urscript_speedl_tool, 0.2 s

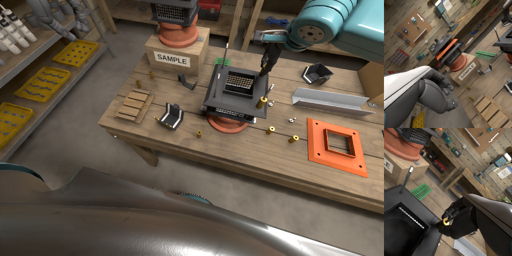R 232 313 380, 3 100 1, 28 -2 96, 12, tips 15 33 125, 24 62 126, 7 59 126. L -272 194 361, 4 99 10, -36 10 -93, 21, tips 15 -29 125, 24 -65 126, 7 -65 125. Base. Camera 514, 0 88 47, 100 0 0

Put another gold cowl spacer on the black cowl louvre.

speedl(in_tool([-0.003, 0.002, -0.122, 0.00, 0.00, 0.00]), a=5) # right
rq_move(214) # right
set_thumb([0.000, -0.009, 0.002]) # right
set_index([0.001, 0.009, 0.002]) # right
set_middle([0.000, 0.009, 0.003]) # right
speedl(in_tool([0.000, 0.000, 0.000, 0.00, 0.00, 0.00]), a=5) # left
rq_move(198) # left
set_thumb([0.000, 0.000, 0.000]) # left
set_index([0.000, 0.000, 0.000]) # left
set_middle([0.000, 0.000, 0.000]) # left
set_base([0.000, 0.000, 0.00])
